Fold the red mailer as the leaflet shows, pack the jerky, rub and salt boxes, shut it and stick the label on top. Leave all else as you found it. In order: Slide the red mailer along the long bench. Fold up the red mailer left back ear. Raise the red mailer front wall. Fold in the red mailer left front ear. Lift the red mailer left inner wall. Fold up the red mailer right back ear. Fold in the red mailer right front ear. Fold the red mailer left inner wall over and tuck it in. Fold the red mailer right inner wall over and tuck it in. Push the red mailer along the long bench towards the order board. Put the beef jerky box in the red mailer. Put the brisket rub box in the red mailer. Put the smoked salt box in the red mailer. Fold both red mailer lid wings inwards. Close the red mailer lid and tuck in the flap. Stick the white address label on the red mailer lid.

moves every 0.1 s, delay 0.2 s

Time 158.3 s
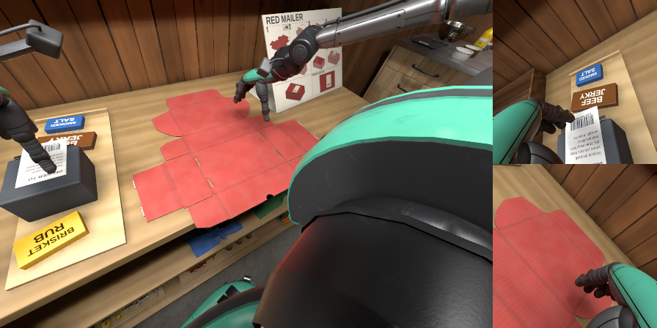C550 R511584372501600500427501568096t515488623i521606624m504606625r487607622l472604602e586496308 L418567306500600500573500431096t515512623i521394624m504394625r487393622l472396602e397542216 E453545

hold
B499498499
B496494496
R501500500 B492489493
B488483490
B484478487
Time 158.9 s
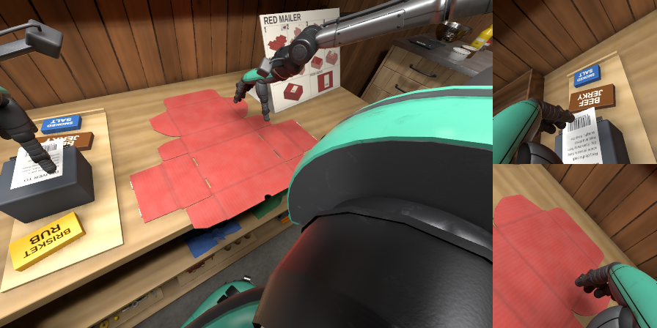C550 R511584372501600500427501568096t515488623i521606624m504606625r487607622l472604602e586496308 L418567306500600500573500431096t515512623i521394624m504394625r487393622l472396602e397542216 E453545

B480474484
B477470481
B475466479
B474463477
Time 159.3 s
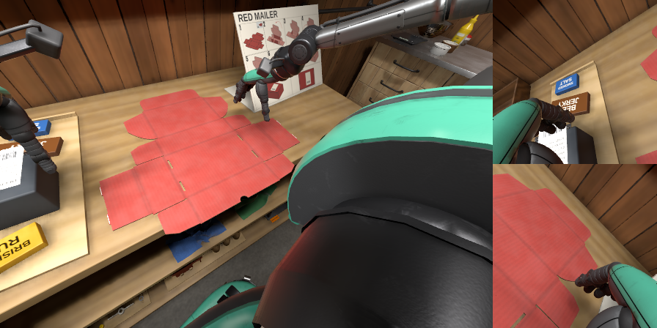C550 R511584372501600500427501568096t515488623i521606624m504606625r487607622l472604602e584496308 L418567306500600500573500431096t515512623i521394624m504394625r487393622l472396602e395542215 E453545

B472462476
L501499500 B471461476
B471461476
B472462476
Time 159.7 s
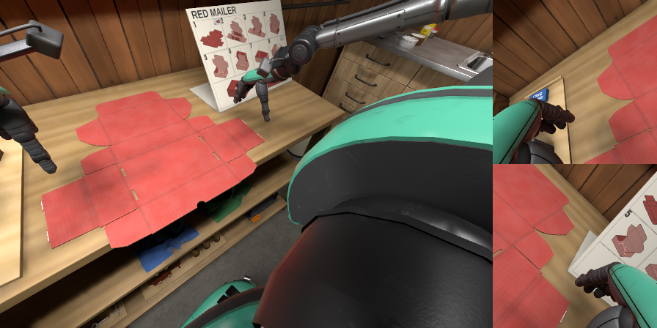C550 R511584372501600500427501568096t515488623i521606624m504606625r487607622l472604602e583496308 L418567306500600499573500431096t515512623i521394624m504394625r487393622l472396602e394542214 E453545

B473463477
B475466479
B477469481
B480473483
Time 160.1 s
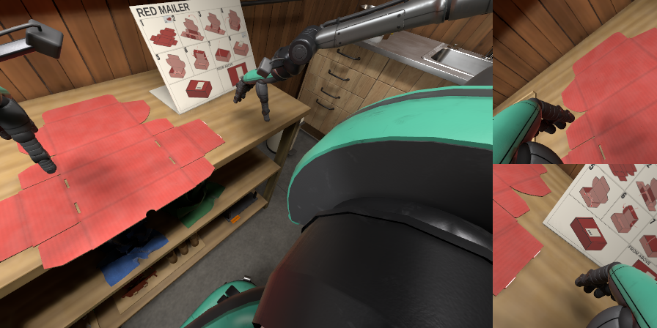C550 R511584372501600500427500568096t515488623i521606624m504606625r487607622l472604602e583496308 L418567306500600500573500431096t515512623i521394624m504394625r487393622l472396602e394542214 E453545

B484478486
B488483489
B492488493
B496494497
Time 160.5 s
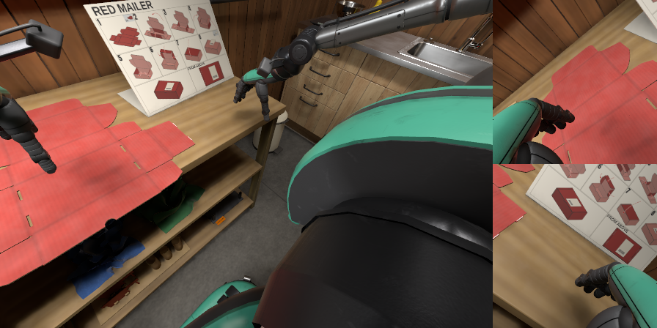C550 R510584372500600500427500568096t515488623i521606624m504606625r487607622l472604602e584496308 L418567306499600500573500431096t515512623i521394624m504394625r487393622l472396602e395542215 E453545

hold
hold
hold
hold
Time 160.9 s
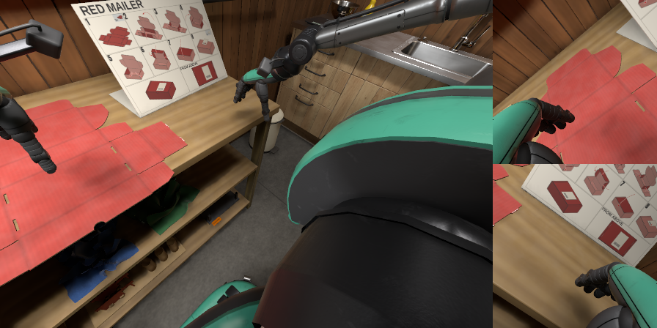C550 R511584372501600500427500568096t515488623i521606624m504606625r487607622l472604602e586496308 L418567306500600500573500431096t515512623i521394624m504394625r487393622l472396602e396542216 E453545

hold
hold
hold
hold
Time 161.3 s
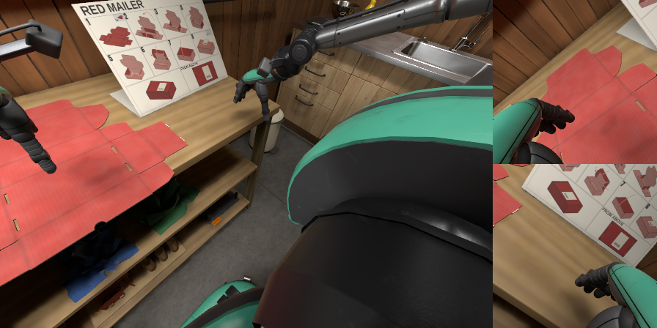C550 R511584372501600500427500568096t515488623i521606624m504606625r487607622l472604602e586496308 L418567306500600500573500431096t515512623i521394624m504394625r487393622l472396602e396542216 E453545

E510500
E534500
E567500
E598501
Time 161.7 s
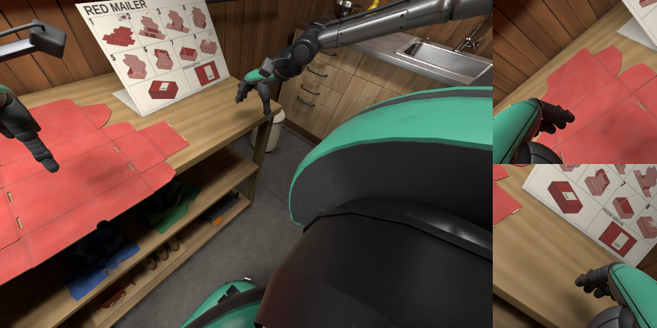C550 R514584371501600500428501569096t515488623i521606624m504606625r487607622l472604602e588496306 L420567308500600500571500430096t515512623i521394624m504394625r487393622l472396602e396542218 E454545

E619501
E624501
E614500
E587500
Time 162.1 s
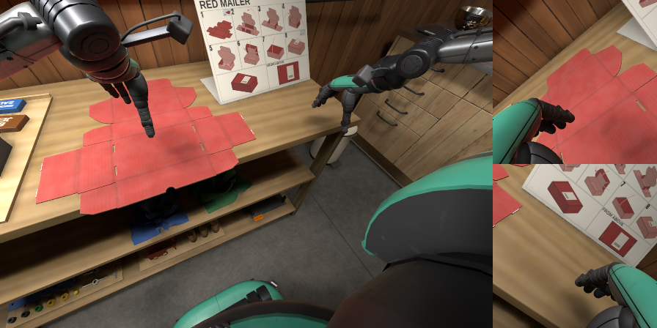C552 R570583353501600500462501593096t515488623i521606624m504606625r487607622l472604602e612495264 L459566333500600500537500407096t515512623i521394624m504394625r487393622l472396602e401541261 E478545

E552500
hold
hold
hold
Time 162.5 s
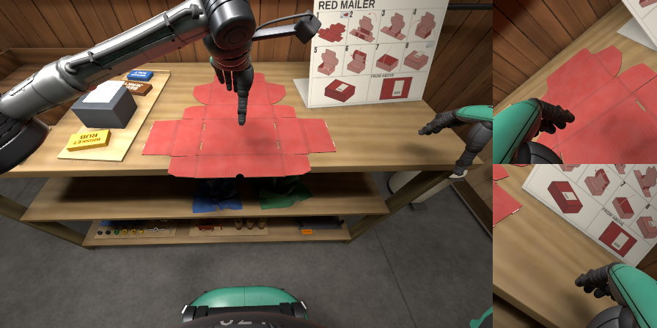C553 R610583321501600499497501600096t515488623i521606624m504606625r487607622l472604602e617495222 L498566340500600500502500400096t515512623i521394624m504394625r487393622l472396602e419541293 E499545

hold
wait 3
Re505510495
Re510520491
Re510523490
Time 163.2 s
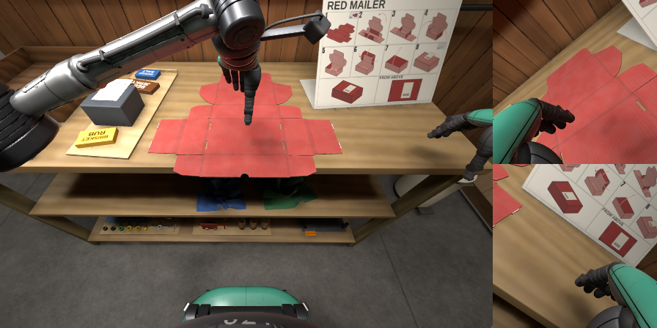C553 R611583319501600499499501600096t515488623i521606624m504606625r487607622l472604602e617495220 L500566340500600500500500400096t515512623i521394624m504394625r487393622l472396602e420541294 E500545

Re509522491
Re508522492
R500499500e507520494
Re504513496
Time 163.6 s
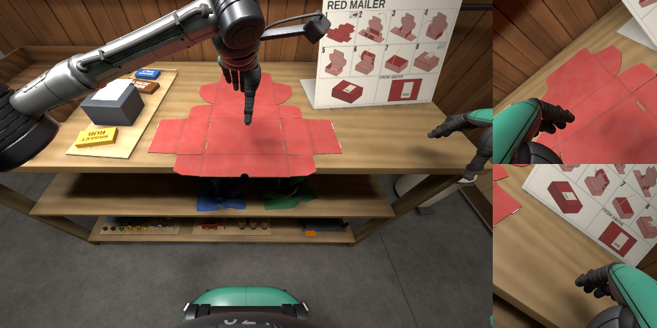C553 R611583319501600500499500600096t515488623i521606624m504606625r487607622l472604602e621504216 L500566340500600500500500400096t515512623i521394624m504394625r487393622l472396602e420541294 E500545

hold
hold
hold
R478503518498498500500 L477510509499502500500
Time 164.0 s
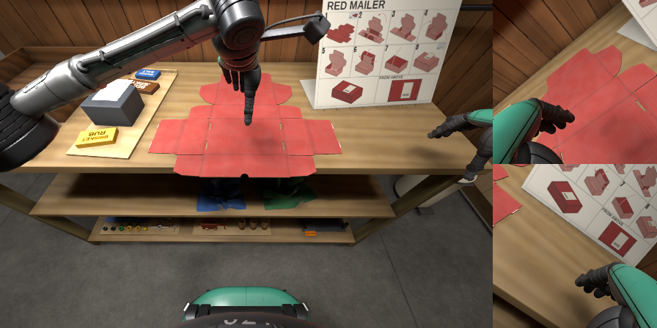C553 R611583319501600499499501600096t515488623i521606624m504606625r487607622l472604602e623510214 L500566341500600500500500400096t515512623i521394624m504394625r487393622l472396602e420541294 E500545

R457507536497497500500 L453520518497503500500
R448509543497497499500 L442526524496503500500
R449508544497497499500 L443525524496503500500
R451508543497497500500e488576562 L444524522497504500500e467504477
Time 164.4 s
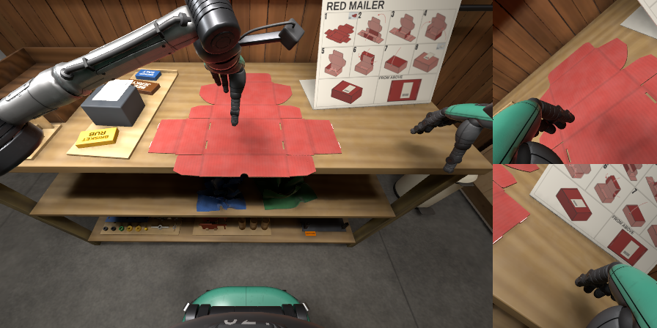C553 R602585326500600497496503600096t515488623i521606624m504606625r487607622l472604602e626518224 L490570344499600498498498400096t515512623i521394624m504394625r488393622l472396602e411544291 E500545

R451508542497497500500e476562563 L445523521497504500500e471502478
R449507542497496499500 L445524521497503500500e477503480
R448508542497496499500 L444525522497503500500
R448508543497496500500 L444524522497503500500
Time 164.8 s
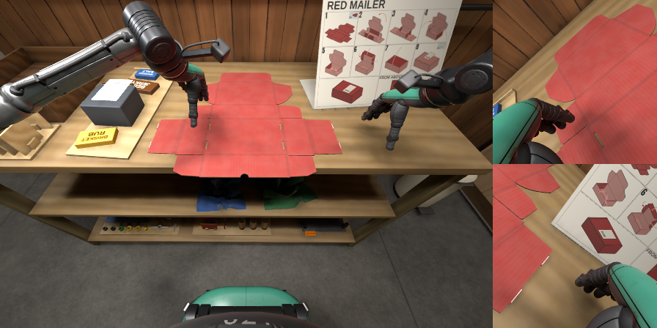C553 R580588345501600491492509599096t515488623i521606624m504606625r487607622l472604602e622549250 L466581354499600492492492401096t515512623i521394624m504394625r488393622l472396602e397546281 E500545

R452509539498496500500 L448522520497503500500
R470505524 L468513512
R490501508501499499500
hold
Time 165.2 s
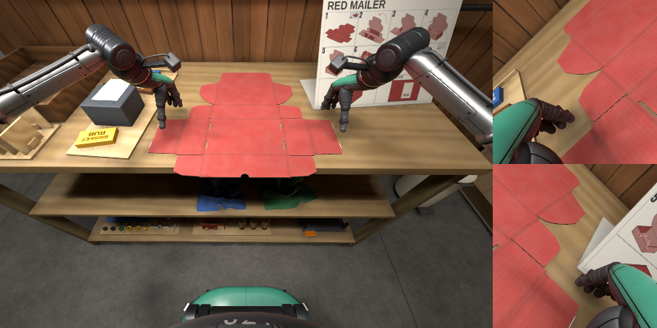C553 R558592362501599486487514598096t515488623i521606624m504606625r487607622l472604602e604559274 L442592363498599486487486402096t515512623i521394624m504394625r488393622l472396602e392548275 E500545

hold
hold
hold
R500515500500500501500 L500515500499500500500
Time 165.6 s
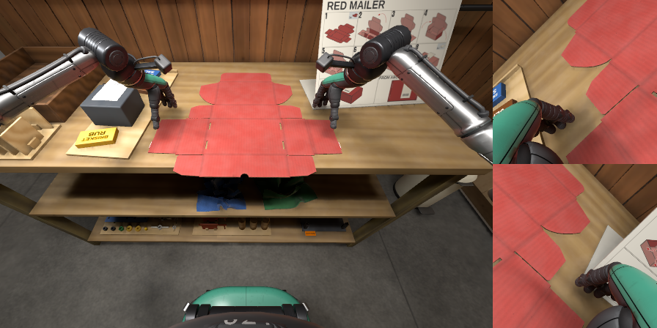C553 R555593364502599486486514598096t515488623i521606624m504606625r487607622l472604602e601560277 L440592364498599487487487402096t515512623i521394624m504394625r488393622l472396602e391548274 E500545

R501528499 L502528499
R502526499 L502526498
R501515500 L500515499
R500507500500500500500 L499510498499500501500
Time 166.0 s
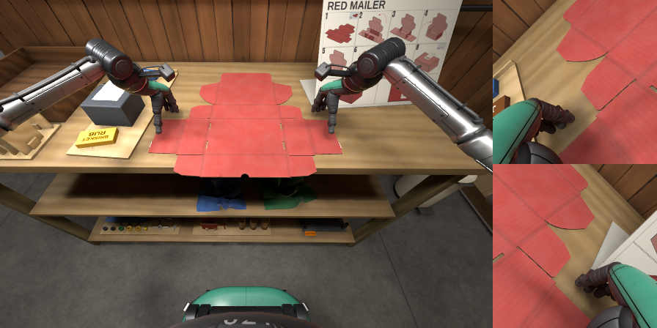C553 R556599364502599486486514598096t515488623i521606624m504606625r487607622l472604602e601562275 L440599364498599486487486402096t515512623i521394624m504394625r488393622l472396602e392550274 E500545

hold
hold
hold
R500503488 L499505488m500500502
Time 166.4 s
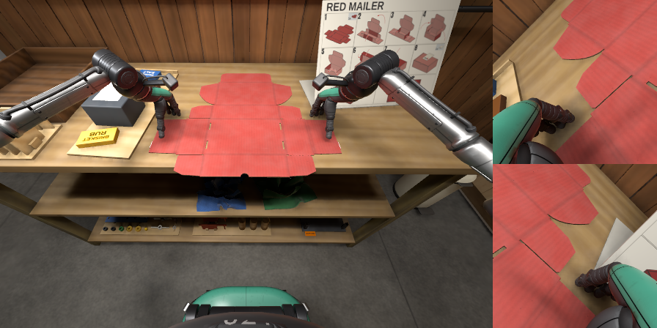C553 R556602365501599488486512598096t515488623i521606624m504607625r487607622l472604602e601563275 L440601365498599489487488402096t515512623i521394624m504393624r488393622l472396602e392552275 E500545

R500502476m500500501 L499502475e486495486
R500502469m500496502 L500502468e484494483
R500502467m500495502 L500502467m501509503
R500502467m500494502 L500503467m501508502
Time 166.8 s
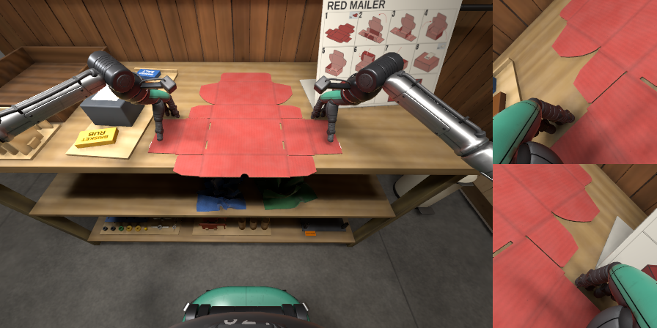C553 R556602359502599488486512598096t515488623i521606624m504610624r487607622l472604602e604563270 L440601359498599489487488402096t515512623i521394624m504387624r488393622l472396602e389550270 E500545

R500502469m500493501 L500503467m501509502
R500503469 L500503467m500509501
R500503471m501493501 L500503470m500509501
R500503481e508493491 L500503480m500509501
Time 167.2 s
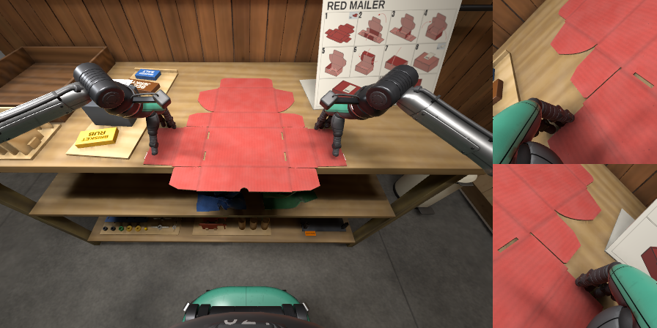C553 R556601346501599488486512598096t515488623i521606624m504609625r487607622l472604602e612562262 L440600346498599488487488402096t515512623i521394624m504390625r488393622l472396602e382549262 E500545

R500503492m501494501
hold
hold
R500502499m500494502
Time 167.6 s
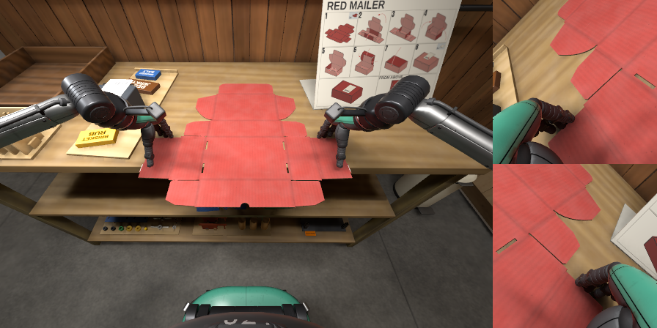C553 R556601339501599488486512598096t515488623i521606624m504607625r487607622l472604602e616559257 L440600338498599488487488402096t515512623i521395624m504394625r488393622l472396602e379547257 E500545

R500497499e497500501 L500498498m500505502e501499500
R500489499e495496499 L500490498e503496498
R500480499e494489498 L500480499499500500500m500502501e505492497
R500474499500500500500m500503499e493486498 L500474499m500496499e505489496
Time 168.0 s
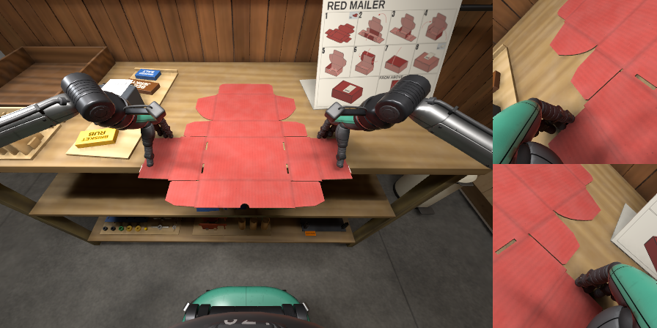C553 R556601338501599487485513598096t515488623i521606624m504604626r487607622l472604602e615559257 L440600338498599487487487402096t515512623i521395624m504397626r488393622l472396602e379548257 E500545

R500473499m500505499e493485498 L499473499m500495499e505488497
R500477500e494484498 L500477500m500495499e505487497
R500480500m500503499e495483498 L500480501e504486497
R500480500e495484498 L500480501e504486497
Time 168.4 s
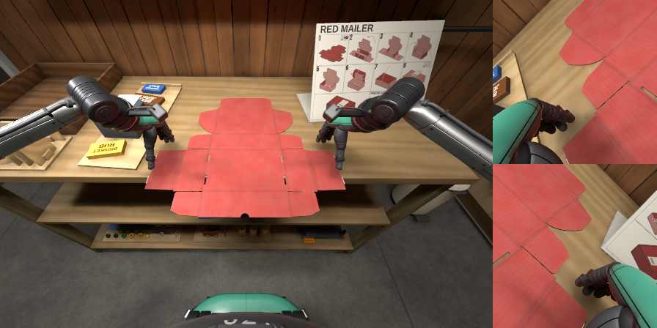C551 R556601342501599487485513598096t515488623i521606624m504604626r487607622l472604602e613564260 L440600341498599486487486402096t515512623i521394624m504396626r488393622l472396602e381553259 E500545

R500480500e495484498 L500480500e504487497
R500482500e495484498 L500482499e504487497
R500481500e494485498 L500482499e505488497
R500484500e494486498 L500484500e506489497
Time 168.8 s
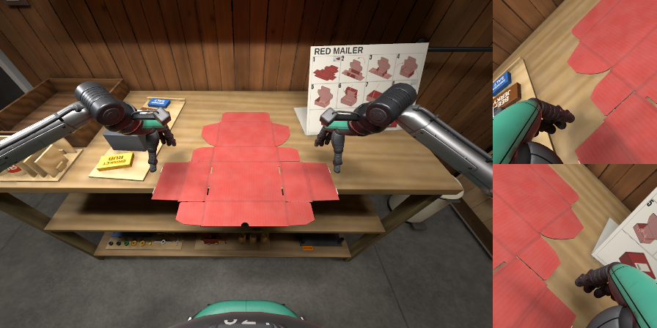C549 R556602345501599487486514598096t515488623i521606624m504607625r487607622l472604602e611567262 L440601345498599486487486402096t515512623i521394624m504394626r488393622l472396602e383557261 E500545

R500491500e494489497 L500490500e506493497
R500498500499500500500e495498499 L500498500e505501498
hold
hold
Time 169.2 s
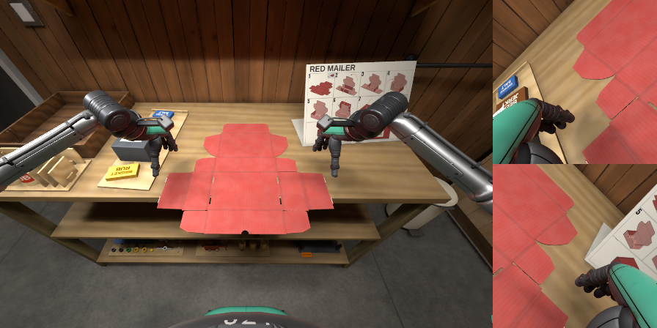C547 R556605348501599487485514598096t515488623i521606624m504607625r487607622l472604602e608571264 L440604347498599486487486402096t515512623i521394624m504394626r488393622l472396602e385563263 E500545

L500497501500500500500
hold
Ri500501500
Rt500496499i500506498m500502499r500501500
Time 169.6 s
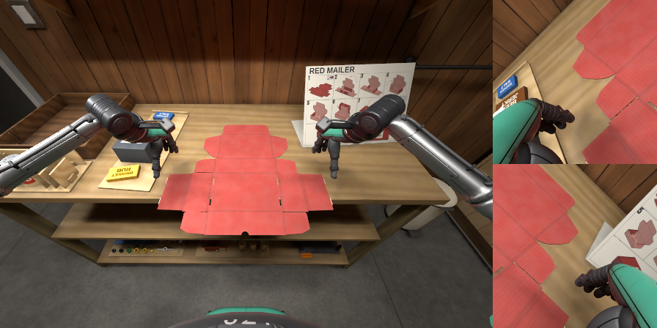C548 R556606348501599486486514598096t515488623i521606624m504607625r487607622l472604602e608572263 L440605347498599486487486402096t515512623i521394624m504394626r488393622l472396602e386564262 E500545

Rt497488494i500514493m500510495r500506497l500503498
Rt500481488i500519488m500514491r500511494l500507495
Rt501481486i500518486m500520485r500519487l498515488
Rt503487489i500511490r500514489l498516486
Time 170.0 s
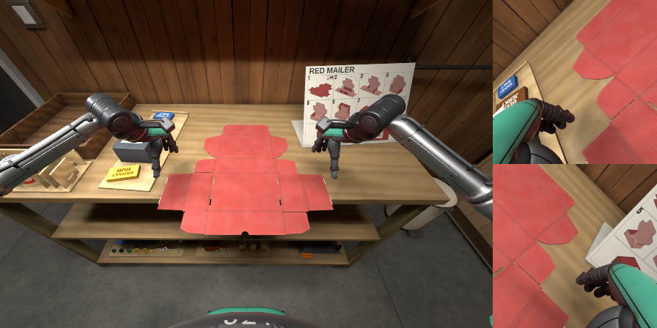C547 R556606348501599486486514598096t515484621i521611622m504609624r487608621l472605602e608572264 L440605347498599486487486402096t515512623i521394624m504394626r488393622l472396602e386564263 E500545

Ri500506494m500510492
Rt498498497i500503497r500507494
Rt499499499l499504495
R499499500e498503500
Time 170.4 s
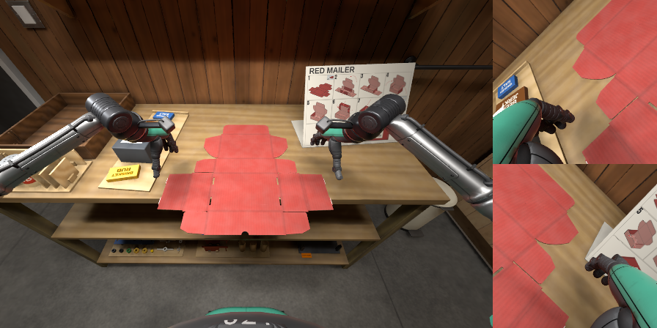C547 R556606348501599486486514598096t516465608i521628609m504629609r487626609l470621588e608572264 L440605347498599486487486402096t515512623i521394624m504394626r488393622l472396602e386564263 E500545

Re491514499
Re483524497
Re478527496
Re475526497
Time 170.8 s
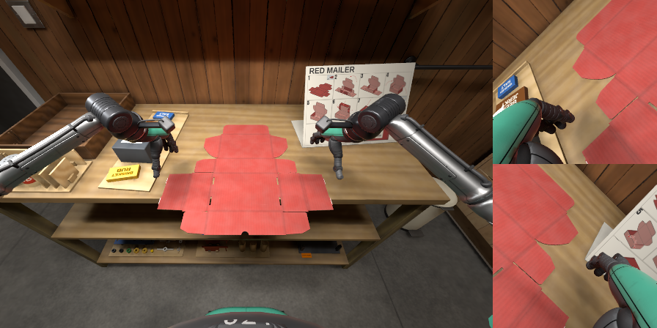C547 R556605348501599486486514598096t515464607i521630607m504630608r487631605l470624585e606574264 L440605347498599486487486402096t515512623i521394624m504394626r488393622l472396602e386564263 E500545

Re473526498
R501500500e471525498
R501500500e477518499
Re489507499
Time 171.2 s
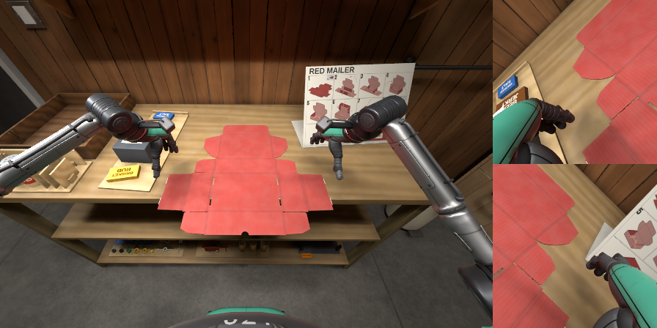C547 R556606348501599486486514598096t515464607i521630607m504630608r487631605l469624585e595586262 L440605347498599486487486402096t515512623i521394624m504394626r488393622l472396602e386564263 E500545

hold
hold
hold
hold
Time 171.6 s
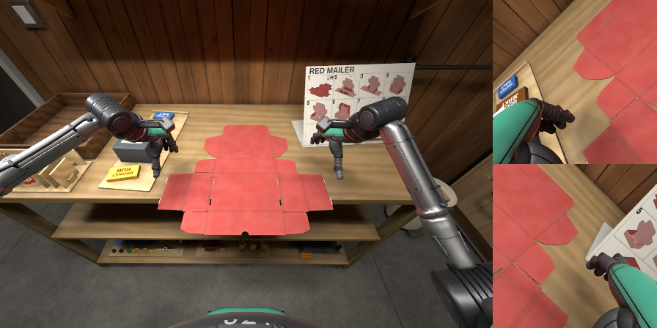C547 R556606348501599486486514598096t515464607i521630607m504630608r487631605l469624585e589590262 L440605347498599486487486402096t515512623i521394624m504394626r488393622l472396602e386564263 E500545

Le504508499
L501500500e509519498
Le513525497
Le517528497
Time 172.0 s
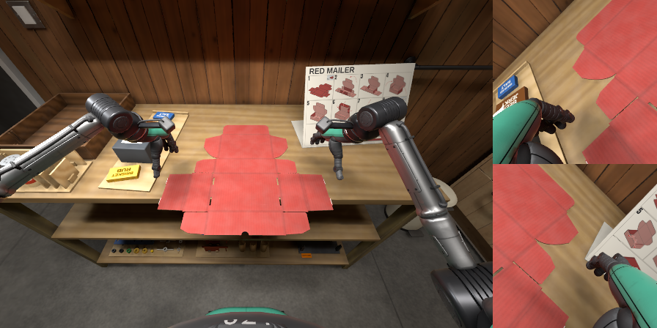C547 R556606348501599486486514598096t515464607i521630607m504630608r487631605l469624585e589590262 L440605347498599486487486402096t515512623i521394624m504394626r488393622l472396602e387565263 E500545

Le520528497
Le522527498
Le522524498
hold
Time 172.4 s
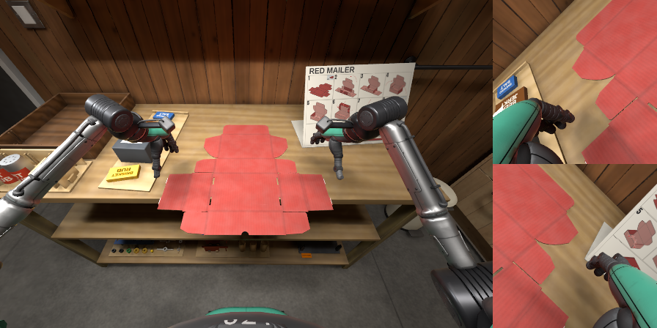C547 R556606348501599486486514598096t515464607i521630607m504630608r487631605l469624585e589590262 L440605348499599486487486402096t515512623i521394624m504394626r488393622l472396602e394577261 E500545

hold
L500500499
hold
hold
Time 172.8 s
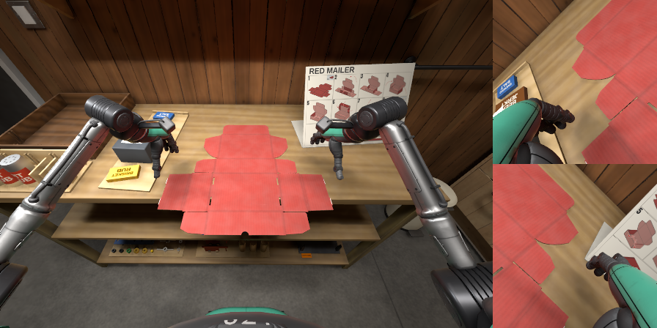C547 R556606348501599486486514598096t515464607i521630607m504630608r487631605l469624585e589590262 L440605347498599486487486402096t515512623i521394624m504394626r488393622l472396602e399583261 E500545

R488505497502495500500t500504504i500495504m500496504r500495504l502496505 L501501509496492491500t500496501i500503501m500504499r500504500l500503502
R477510495503490500500t500510508i500490509m500490508r500490508l502491509 L501503519492483482500t500491501i500509501m500509499r500510500l500507504
R473512495503489499500t500512509i500487510m500487510r500487510l502489511 L501504522490479479500t500489501i500511501m500511500r500512500l500509505
R473511496502489499500t500510507i500487509m500487509r500488509l501488510 L501504521491479479500t500487500i500512500m500513500r500512500l501509504
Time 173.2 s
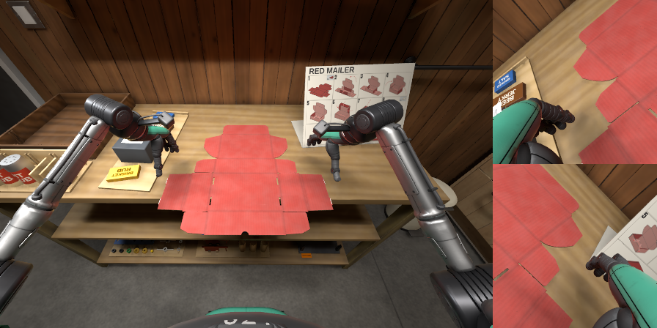C547 R552608347502599487480513597096t515465609i521628609m504629610r487629607l470621588e589591261 L441605350509598482494483402096t515510624i521396625m504396625r488396622l472397603e400583262 E500545

R473511495502489500500t500507504i500486509m500488508r500488508l500490507 L501504520491479479500t500488500i500511500m500513500r500512500l501510504
R473511495503489501500t500504503i500489507m500488507r500489507l500496503 L501504519491479479500t500488500i500511500m500512500r500511500l500509502
R473512494503489500500t500504502i500494503m500495503r500495503l500497502 L502505519491479479500t500489500i500506500m500503500r500507500
R473512494502489500500t500504503i500496502m500496502r500496502 L502505519491480479500t500497500i500501500m500501500r500501500l500501500
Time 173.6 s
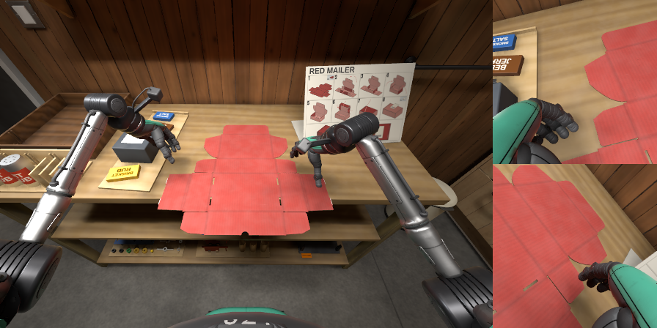C547 R541613345505600491464510593096t515478617i521612621m504613622r487613618l472606601e587593260 L443607359546586477516466407068t515495624i521412626m504412625r488411622l473409609e408585268 E500545

R473511495502489500500t500508504m500498501r500498501 L502505519491480479500t500498500i500501500m500501500r500502500l500501500
R474511495503489500500t500504501i500497501m500496501l500499501 L502506518491479480500t501485498i500509499m500506499
R474512495503489500500t500514503i500492503m500494501 L502506518491479480500t499500500i500502500m500502500
R473512494503489500500t500502501i500501500m499500500 L503506517491479479500t500503500m500501500l500501500
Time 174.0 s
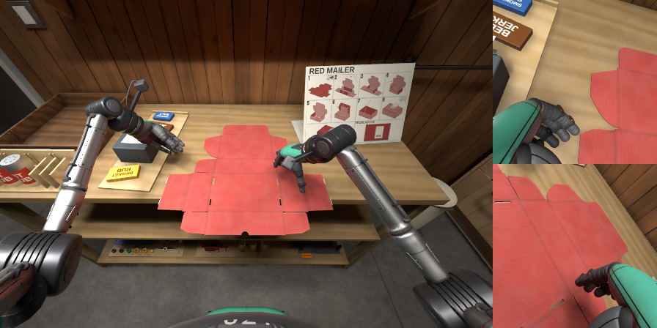C547 R529618343506600496449507586096t515484621i521606624m504607625r488608621l472605602e584595259 L445608368576563485529446421057t515488624i521416626m504415625r488416622l472414609e415586272 E500545

R473511494503489500500t500507502i500499500m500499500 L504506517491479479500
R474511495502489500500t500512503i500497501m500498501 L504506517491479480500t500504500
R474512495502488500500t500498500i500504499m500502500 L504506517491479480500
R473512495503488501500 L505506517491479479500
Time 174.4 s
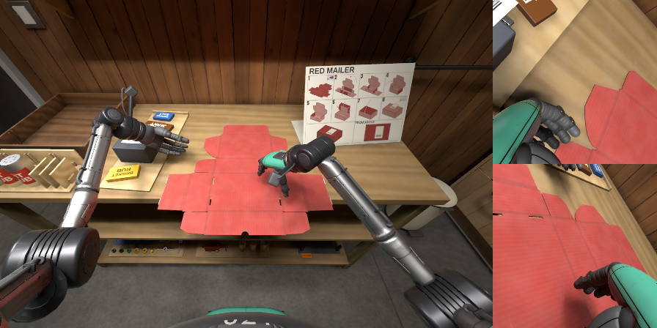C547 R517623341507600502435503576096t515492624i521601626m504604625r488607622l472604602e581596259 L447610376594534505530426440055t515488624i521418626m504418625r488417622l472415609e421587274 E500545

R474511495503489501500 L506506517491479479500
R476510495502490500500 L505505516491481481500e508504499
R485506497502494500500 L503503509494488488500e502502499
R495502499501498500500
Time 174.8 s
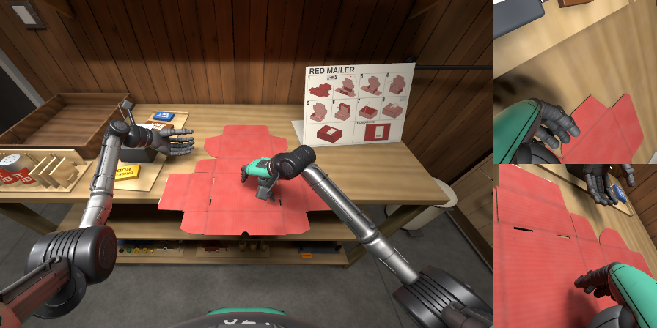C547 R505628339506600506423501564096t515488623i521604625m504606625r488607622l472604602e577597260 L449611385594506532520411460056t515489624i521418626m504418625r488417622l472415609e427588275 E500545

L500499500
hold
hold
hold
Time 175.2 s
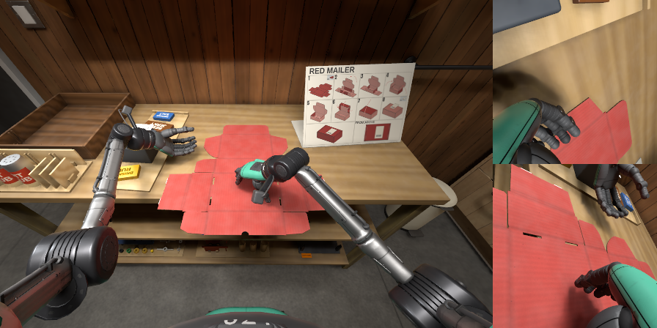C547 R503629338506600507421500561096t515488623i521604625m504606625r488607622l472604602e575597261 L449612387592501539516408464056t515489624i521418626m504418625r488417622l472415609e428589275 E500545

R500510499
R501519499501500501500
R501515498506500501500 L501499499
R501505497513500500500 L501499499501499500500
R501503495517500499500
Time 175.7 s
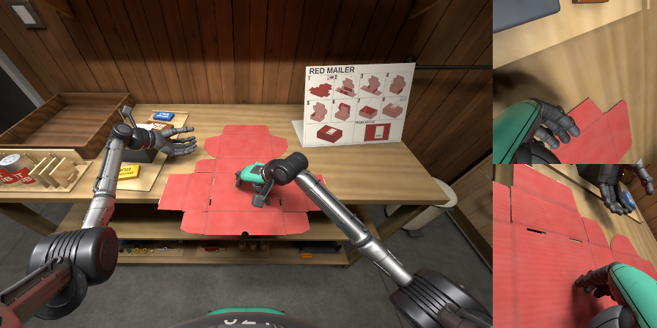C547 R503634338505600508421499561096t515488623i521604625m504606625r488607622l472604602e575598259 L449612387592501539516408464056t515489624i521418626m504418625r488417622l472415609e428589275 E500545

R501504495518500500500
R501504496518500500500i500502499
R502504497517500500500t502501500
R501504498511500501500i500503499
